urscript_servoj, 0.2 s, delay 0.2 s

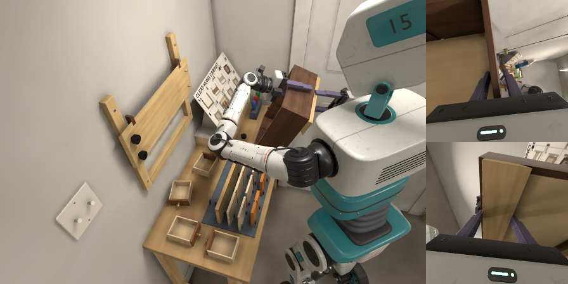R joints 4 29 -8 100 138 -62 -10, 443 -103 276, 24 91 34, 25 28 -93, 78. L joints 69 29 -59 87 128 -69 22, 439 -59 335, -29 -89 -34, -24 -28 93, 40. Torso joints 391. Base. Camera -339 582 1040, 69 -18 -70, -36 -93 -11
servoj([0.0657, 0.5048, -0.1346, 1.7487, 2.4017, -1.0876, -0.1760]) # right
rq_move(100) # right
servoj([1.1966, 0.5110, -1.0255, 1.5219, 2.2407, -1.2042, 0.3758]) # left
rq_move(175) # left
set_torso([0.391])
set_base([0.000, 0.000, 0.0000])

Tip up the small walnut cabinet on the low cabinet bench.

servoj([0.0694, 0.5072, -0.1381, 1.7475, 2.3980, -1.0844, -0.1708]) # right
rq_move(120) # right
servoj([1.2941, 0.3110, -1.0559, 1.1686, 2.3159, -1.5404, 0.2521]) # left
set_base([0.000, 0.000, 0.0002])
